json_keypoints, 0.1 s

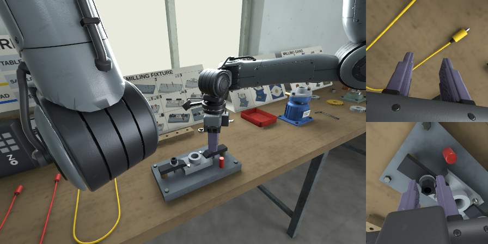R 191 -78 82, 0 0 -100, -77 64 0, 28. L 319 282 112, 0 0 -100, 63 -78 0, 40. Base. Camera -206 190 414, 82 -34 -46, -42 -91 -7
{"right": {"points": [190.6, -77.9, 201.7, 209.2, -93.8, 81.8, 172.4, -63.0, 81.6]}, "left": {"points": [319.0, 282.0, 231.7, 337.6, 258.5, 111.7, 299.8, 304.9, 111.7]}, "base": [0.0, 0.0, 0.000]}

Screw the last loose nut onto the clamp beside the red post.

{"right": {"points": [190.5, -78.0, 201.8, 214.4, -83.3, 81.9, 167.4, -73.4, 81.7]}, "left": {"points": [319.0, 282.1, 231.8, 337.6, 258.6, 111.8, 299.8, 305.0, 111.8]}}
